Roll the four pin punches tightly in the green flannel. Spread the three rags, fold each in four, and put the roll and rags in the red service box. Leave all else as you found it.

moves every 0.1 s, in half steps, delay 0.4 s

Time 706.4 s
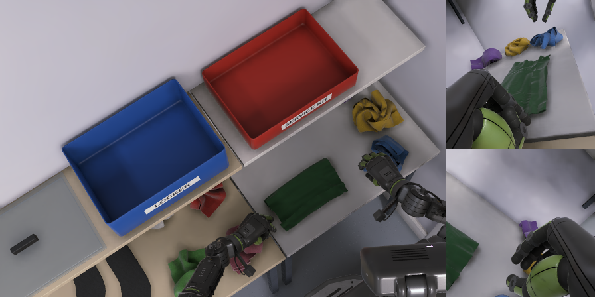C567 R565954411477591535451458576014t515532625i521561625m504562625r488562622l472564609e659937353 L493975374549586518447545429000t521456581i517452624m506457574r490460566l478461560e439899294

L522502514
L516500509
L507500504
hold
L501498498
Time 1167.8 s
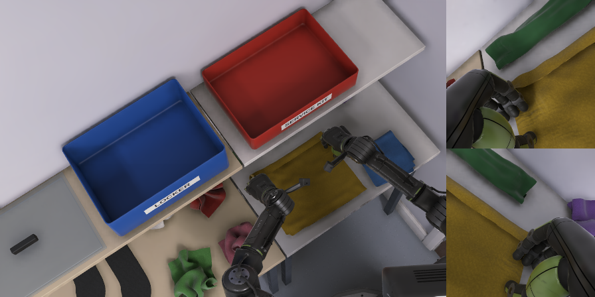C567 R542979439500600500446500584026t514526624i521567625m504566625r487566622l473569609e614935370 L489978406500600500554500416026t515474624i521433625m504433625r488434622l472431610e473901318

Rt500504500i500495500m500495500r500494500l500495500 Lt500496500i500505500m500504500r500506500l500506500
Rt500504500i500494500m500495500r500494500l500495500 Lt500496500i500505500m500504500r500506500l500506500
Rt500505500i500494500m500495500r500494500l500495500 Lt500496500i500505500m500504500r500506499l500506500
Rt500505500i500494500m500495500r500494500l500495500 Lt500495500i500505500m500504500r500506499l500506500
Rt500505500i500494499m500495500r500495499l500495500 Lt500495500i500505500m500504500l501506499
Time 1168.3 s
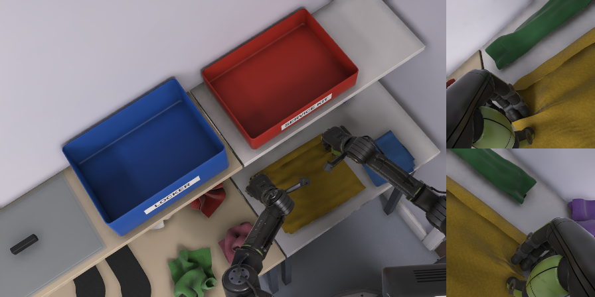C567 R542979439500600500446500584014t515530624i521560626m504559625r487558622l473561609e614935370 L489978406500600500554500416014t515468624i521440625m504439625r488443622l472439610e473901319

Rt500505500i500494499m500495500l500495500 Lt500495500i500505500m500504501r500503500
Rt500506500m500495500l500495500 Lt500494500i500506499m500504500
Rt501506498m500498499 Lt500493499m500505500l500501500
Rt502518494i499489496m501495497 Lt500493499i500503499m500506499
R504504497t504528488i498483493m501491495 Lt500495499i500504499m500501500
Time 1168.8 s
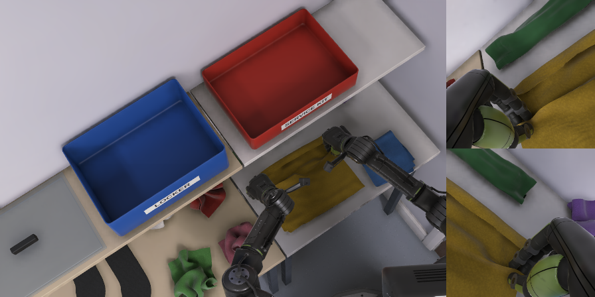C567 R542979439499600500446499584001t515536625i521552626m504552625r487549622l472554609e614935370 L489978406500600500554500416002t515463625i521447626m504445625r487452621l472449610e473901319

Rt504531486i497482492 Lt501484495i499510497m500503498
R501504498 Lt502473489i498516494m501505497
L500504496t504466484i498520491m501508495
Lm501507496
hold
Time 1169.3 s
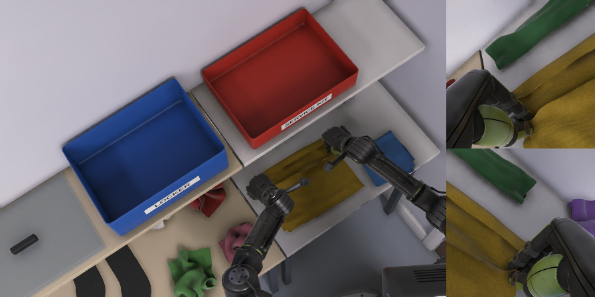C567 R542979439500600500446500584000t514538625i521550626m504549625r487547621l472549609e614935370 L489977406500600500554500416000t515462626i521448626m504450626r487453621l473451609e473901319

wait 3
R502504497 L500502496
hold
hold
L501504498
hold
L500504496
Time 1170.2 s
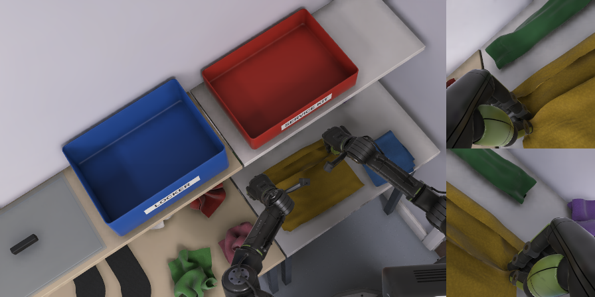C567 R542979439500600500446499584000t514539624i522549625m503548625r487547621l472549609e614935370 L489977405500600500554500416000t515461625i520447626m504450625r487453621l473451609e473901318

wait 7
R503496495497500498500 L501496494498500499500
R504488493493500496500 L505486491495500497500
R505474491492500493500 L506472490491500495500
R507462488491500492500 L509462489490500494500
R506458485486500492500 L511460485489502491500
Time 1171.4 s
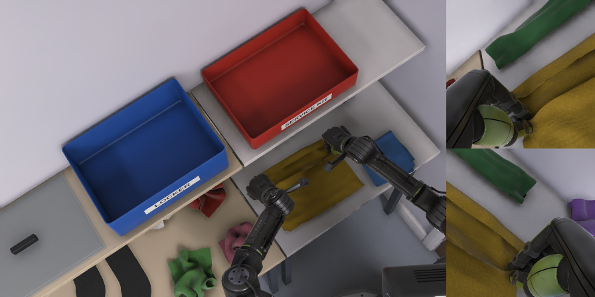C567 R542979439500600500446499584000t514539624i522549625m503548625r487547621l472549609e614935370 L489977405500600500554500416000t515461625i520447626m504450625r487453621l473451609e473901318

R508458486484500491500 L509460484485502489500
R509460484484500488500 L506462485483500490500
R509464484482500488500 L509466484481500489500
R505470487484498491500 L508472486485500489500
R504478489488498493500 L506480490489500491500t504468485e502484508
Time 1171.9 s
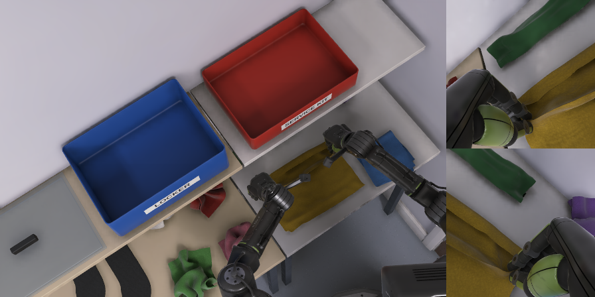C567 R543973437505600493447509584000t514539624i522549625m503549626r487547621l472549609e613932373 L491972403504600493554492416000t515460625i520447626m504450625r487453621l473451609e471897318

L502488492
L502494497498500499500
R501498498
hold
hold
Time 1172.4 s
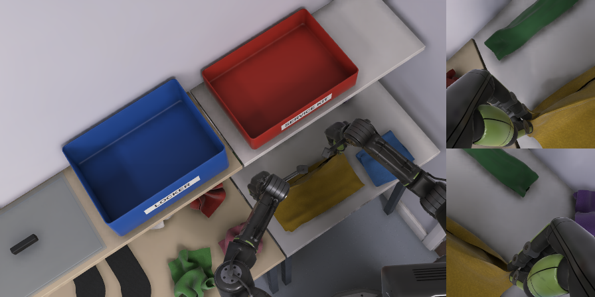C567 R546964432515596477448527581000t514539624i522549625m503549626r487547621l472549609e610928378 L493963399515596478552473419000t515460625i520447626m504450625r487453621l473451609e470891320

hold
hold
hold
hold
R502506497503502502500 L500504496505500503500
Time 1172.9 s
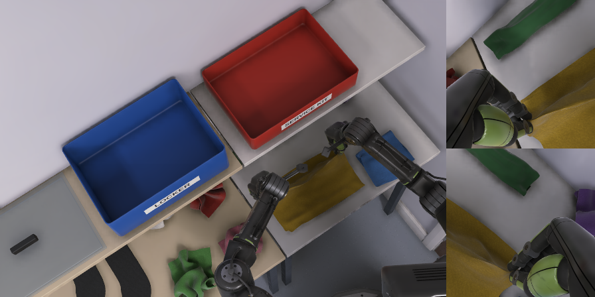C567 R546964432515596476448528581000t514539624i522549625m503549626r487547621l472549609e610928379 L493962399515596477551472419000t515460625i520447626m504450625r487453621l473451609e470891320

R503512495509502505500 L501510494508500507500
R505518491516500509500 L503518490513500510500
R506524490519500511500 L504524489518500512500
R506526490517500510500 L504526489519500511500
R505526491517500510500 L503528490516500509500
R503526495516500509500 L500526496514500508500
R501524498511500509500 L501524498512500507500
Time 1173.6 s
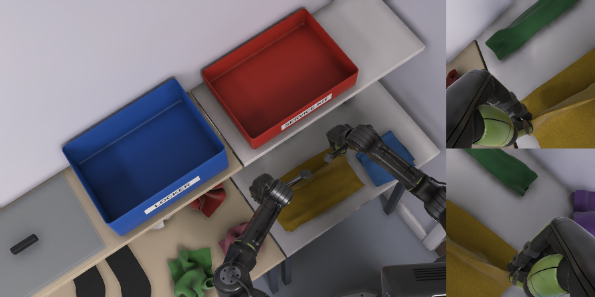C567 R547967432510598484447519583000t514539624i522549625m503549626r487547621l472549609e613930376 L494966398509598484553482417000t515460625i520447626m504450625r487453621l473451609e469892318

R496518503508500507500 L498518503509500505500
R493514508505500503500 L495514509507500504500
R489508515503500502500 L489508515
R487504520 L486506517
R488500518 L486502517
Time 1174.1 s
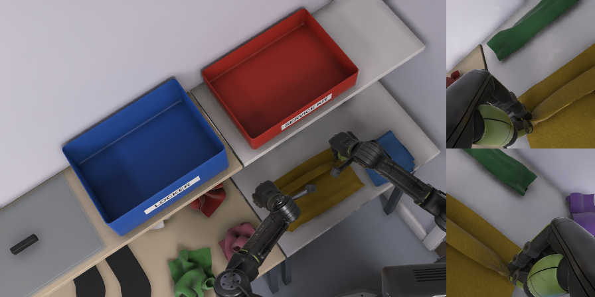C567 R547975431502600497446503584000t514539624i522549625m503549626r487547621l472549609e620936368 L494974397502600498553497416000t515460625i520447626m504450625r487453621l473451609e468898315

R491500511 L490500513
R495498504 Le504494509
L498498499
R501498498
hold
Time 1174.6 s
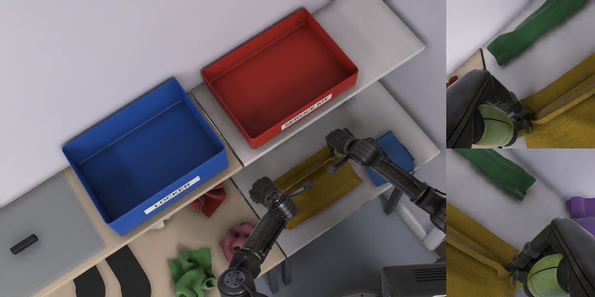C567 R544977436500600499446501584000t514539624i522549625m503549626r487547621l472549609e617935369 L491976402500600500554500416000t515460625i520447626m504450625r487453621l473451609e471900316

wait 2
Rt504527488i497486494m502493496r500501501l500501500 Lt504470486i499519492m500505497r500499500l500499500
Rt503513494i498497498m501503498r500509501l499505500 Lt502485493i500507497m500497499r499491501l499493501
Rt502494499i499513501m501513500r500514501l498517501 Lt500506498i500490499m500485500r499483501l499481501
Rt501484500i500521500m500516500r499520500l500523500 Lt500517499i500483500r500480501l500479500
Rt502482501i499522499m500519501r501514500l501518500 Lt500521500i500480500m500481501r501487500l501485499
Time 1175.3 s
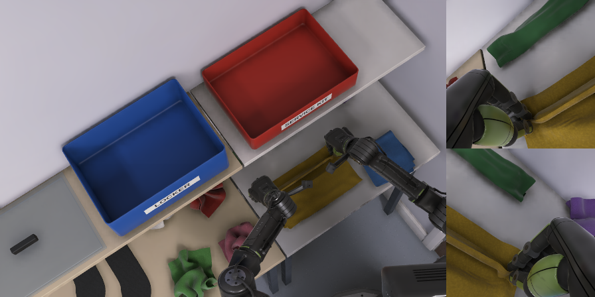C567 R543977437500600499446501584000t514539624i522549625m503549626r487547621l472549609e616935369 L491976403500600500554500416000t515460625i520447626m504450625r487453621l473451609e471899317

Ri500515499m500512500r501509499 Lt500515501i500488500m500489501r501491499l501492499
Rt500495500i500505500r501505500l501504499 Lt500505500i500497499m500494500r500495499l500496500
Rr500503500 Lm500499500
Rr500502500
hold
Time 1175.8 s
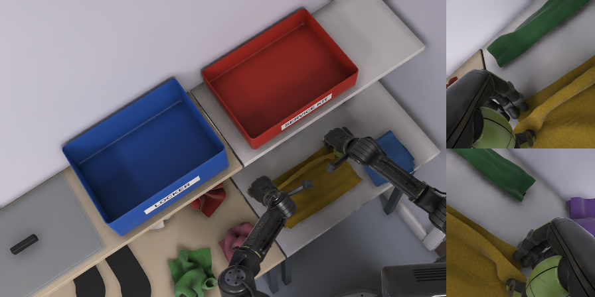C567 R544977437500600500446501584029t515525624i521569625m504568626r487568622l472571610e617935369 L490976403500600500554500416030t515475624i521429626m504432625r487433622l472430609e471899317

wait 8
R501490498t500502500i500499500r500495500l500494500 L499490497t500499500i500501500r500501500l500501500
R501482498t501509498i500495499m500498499 L500482496t500492499i500504499m500502499
R503472499t500504500i500498500m500499500r500495500 L498474495t500497500i500502500m500501500
R507468499t501510498i499494499m500497499l500498500 L497470494t501491498i500505499m500503499r500505500l500505500
R513462498502500501500t499496501i500502500m500500501r500504500l500504500 L492464489501500503500t500504501i500498501m500500501r501500500l501500500
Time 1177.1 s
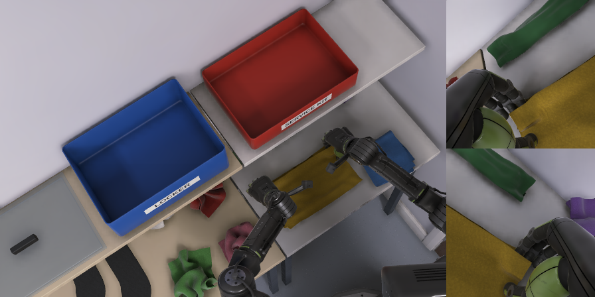C567 R544977437500600499446501584034t515522624i521571625m504571625r488571622l473574609e617935369 L490976403500600500554500416034t515477624i521429625m504429625r487429621l472427609e471899317

R520462497503500502500 L489462482t500504501r500499500
R528462500 L487464474502500501500
R535464499502500501500 L485464466503500502500i500499500l500499500
R545468498503500502500 L481466460503500502500e467478468
R549474498503500502500 L479472456e468480466
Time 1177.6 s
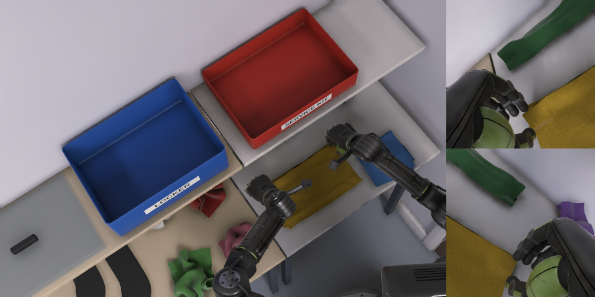C567 R546969437500600501446499584025t515529623i521568625m504570625r488568622l473570609e618934371 L489968401499600500554501416026t515472624i521432625m504430625r488431621l472429609e468896316

R544484499 L481482460502500501500e473488466
R533494498 L488494468
R519496499 L494498483
hold
hold
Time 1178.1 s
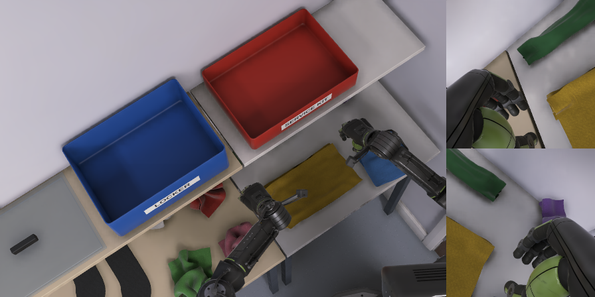C567 R557961437498600503446496584031t515524624i521570625m504570626r488571622l473572609e628933370 L484960391498600503554503416031t515476624i521430626m504430626r487429622l473428609e459891307

L501498498
R497498498t500505500i500496500m500494499r500495500l500495500 L503498499t500495500i500505500m500506500r500505500l500505500
R485504498i500490500 L508504511
R470512497498500499500m500495500r500495500l500495500 L515512527498500499500t500495500i500506500m500506500r500505500l500505500
R453520499497500498500t500504500i500496500m500496500r500495500l500495500 L525520541497500498500t500495500i500506500m500505500r500505500l500505500
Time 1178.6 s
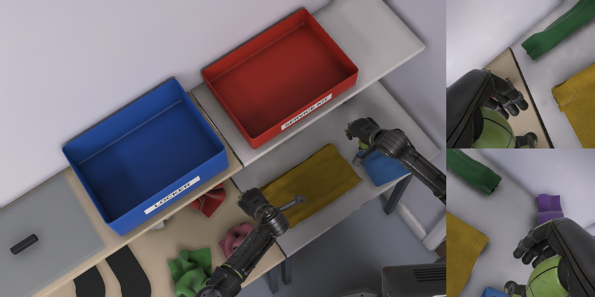C567 R560961438498600503446496584031t515524624i521570625m504570626r488571622l473572609e632932370 L483960389498600503554504416031t515476624i521430625m504430626r487429622l473428609e457890304

R441524499497500498500t500503500i500498500m500496500r500495500 L529524551497500496500r500505500
R445528497t500503500l500497500 L528526548t500498499i500502499m500502499l500503500
R456526496499500497500t500501500m500499500 L524526539498498499500t501489497i500506498m500504498e542512540
R469524494t501510497i499494498m500498499 L519524527t500499500i500501500m500501500
R476524494t500504499i500499500m500499500 L514524519500500500500i500499501
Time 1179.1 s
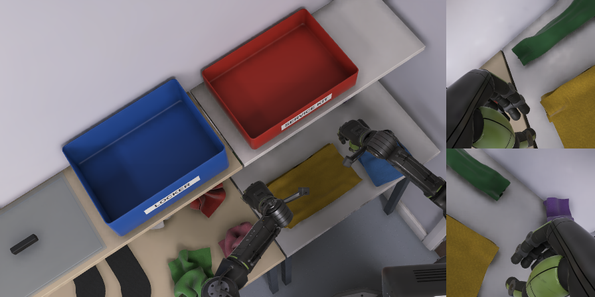C567 R554964437499600502446498584018t515529624i521561625m504564625r488565622l473566609e626933371 L487962394499600501554502416019t515470624i521437626m504437626r487435622l473434610e461892309

R478524494t501511497i500495499m500497499 L513526514
R480522495t502515495i500493498m500496499 L509526512
R485518494t500498501i500501500m500500501 L507520508
R491514495t499490503i500506501m500502501 L506514506
R497506498
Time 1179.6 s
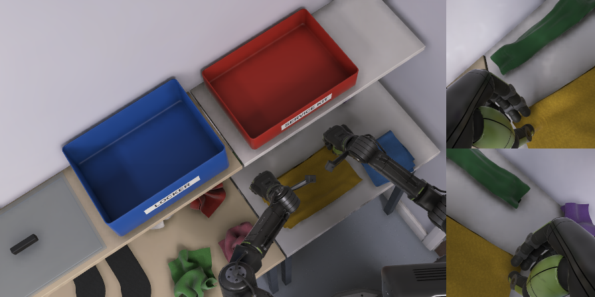C567 R542973437500600500446500584007t515537623i521558624m504560625r488561622l473563609e616934370 L493971405500600499554500416011t515466624i521440625m504440625r487439621l472437609e472897319

Ri500503501
R499496497
hold
hold
hold
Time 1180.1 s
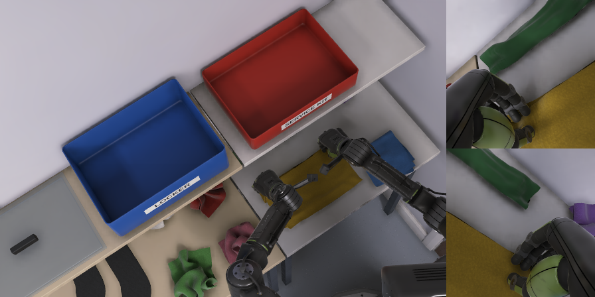C567 R539977436500600500446500584011t515534624i521560625m504560625r488561622l473563609e613935369 L494976408500600500554500416012t515467624i521439626m504440625r487439622l472437609e476900321

L501498498
R499498497 L501500498
R499500497
L499500497
R501500498 L499502497
R501500498
R501502498 L501500498
L499500497
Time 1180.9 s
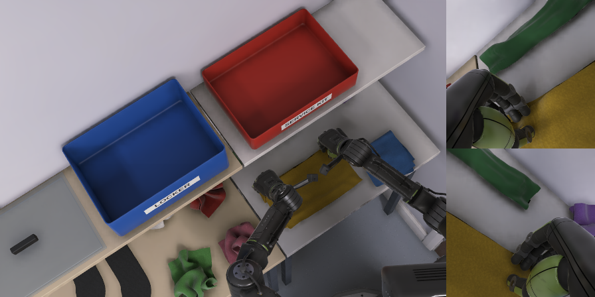C567 R539977436500600500446500584013t515533624i521561625m504560625r488561622l473563609e613935369 L494976408500600500554500416012t515467624i521439626m504440625r487439622l472437609e476900321

R499500497 L500500496
hold
hold
hold
R497498501 L497498501
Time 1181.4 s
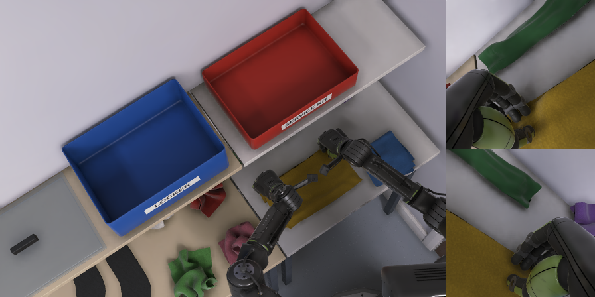C567 R539978436500600500446500584013t515533624i521561625m504560625r488561622l473563609e613935369 L494977408500600500554500416013t515467624i521439626m504440625r487439622l472437609e477900321

R494498506 L494500506502500501500
R490500513501500503500 L489500515
R487500520503500504500 L486500522502500501500
R484500525503500502500 L484500525503500502500
R483500527503500502500 L482500524505500503500
R484498525503500502500m500501501 L482500524
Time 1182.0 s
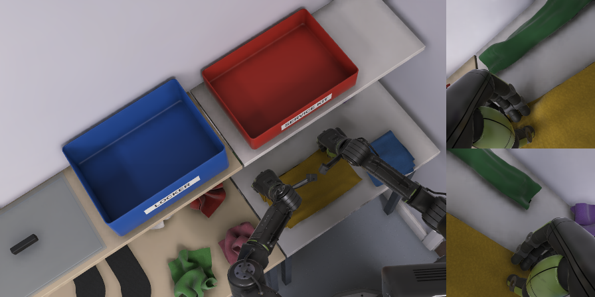C567 R538978437500600500446500584012t515533624i521561625m504560625r488561622l473563609e612935370 L494977408500600500554500416013t515467624i521439626m504440625r487439622l472437609e477901321

R482498524503500502500 L482500524503500502500m500499500
R481500526503500502500m500501501 L482500524503500502500
R484500525503500502500 L482498524503500502500
R486498522503500502500m500502500 L486498522503500502500t499499500
R488498516503500502500t500501500 L488498516
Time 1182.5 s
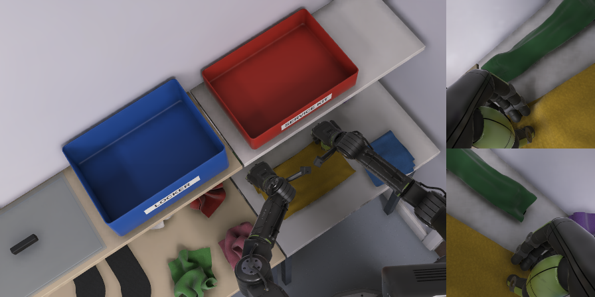C567 R534978444498600503446497584012t515533624i521560625m504560625r488561622l473563609e606932373 L489977416498600503554503416013t515467624i521439626m504440625r487439622l472437609e482901325

R492500509t500501501 L492498509
L496498503502500501500
Rm500499500
R502500497 Lt501500500
hold
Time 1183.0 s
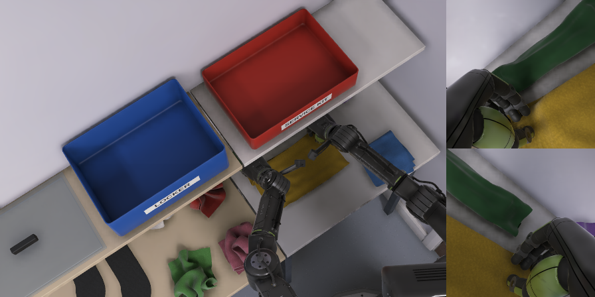C567 R529978451496600505446493584013t515533624i521560625m504561625r488561622l473563609e600928376 L485977423497600505554506416013t515467624i521439626m504439625r487439622l472437609e488902328

R502496497t500489500i500510500m500509500r500510500l500509500 L500494496t501511500i500491500m500491500r500490500l500491500
R504488497t500487499 L500486496t501512500
R506476497t500486499i500508500r500508500 L499476493t500510500
R512464495t500495499 L498466487t500503500
R518460492t500501500 L498460478t500499500
R527462488 L497462469
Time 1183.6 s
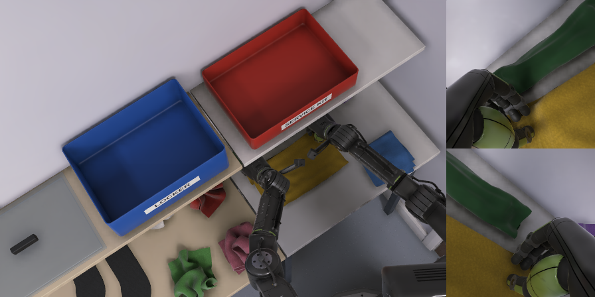C567 R529978451496600506446493584015t515532625i521562625m504562625r488563622l473565609e600928376 L484977423496600506554507416016t515468624i521438626m504438625r487437622l472435610e488902328

R538468485498500499500 L496466459498500499500
R547472481497500498500 L494470449497500498500e450480470
R554474477497500496500 L497474441497500498500e451482465
R559478473495500497500 L499480436497500498500e454486460
R559484469495500497500 L503484433495500497500
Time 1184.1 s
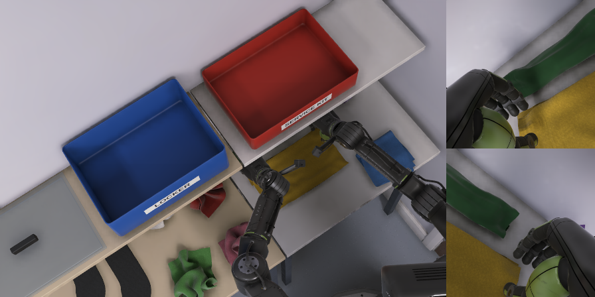C567 R533970451496600506446493584032t515522624i521570625m504570625r488570622l473572609e605929376 L484969419496600506554507416031t515477624i521430626m504430625r487429622l472428609e479898324

R556490465495500497500 L504490431495500497500
R549496466 L506496439
R537498470497500498500 L508498454497500498500
R524498481 L505498471
hold
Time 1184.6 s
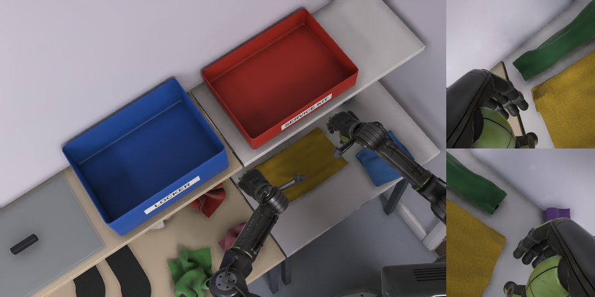C567 R547965445498600503446497584032t515523624i521570625m504570625r488570622l473572609e619931374 L483963405498600504554504416031t516476624i521430626m504430625r487429622l472428609e465894314

hold
hold
hold
R492502489 L511502501
R483508481503500499500 L522510506
